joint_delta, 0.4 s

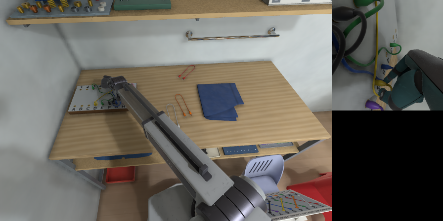R joints -31 82 225 11 -27 -71, 794 454 887, 69 -12 -71, 17 98 1, 0, tips 15 36 121, 16 64 122, 6 36 84, -9 31 75, -17 32 64. Torso joints 634. Base. Head -5 53. Camera 28 167 1606, 60 -5 -80, -8 -100 0

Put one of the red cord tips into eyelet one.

R513534482487449530505t500495501i500501501m500500503r500501503l499501506 B500500500
